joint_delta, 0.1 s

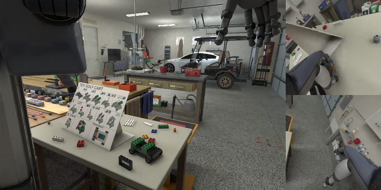R joints -2 116 12 130 87 -55 53, 442 -316 485, 0 0 -100, 100 0 0, 96, tips 15 -12 123, 21 106 124, 4 106 125, -13 107 122, -28 104 102. L joints -35 63 -14 50 134 -67 -153, 94 575 -3, 0 0 -100, -15 99 0, 3, tips 18 -33 106, 18 -59 108, 7 -44 69, -10 -40 61, -21 -40 55. Torso joints 926. Base. Camera 83 -595 458, 39 89 -25, 92 -40 1

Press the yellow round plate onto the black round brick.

R499501501500500500501500 L504498498496498498499497t500499500i501504499m500500498r500500498l500500499 B500500500
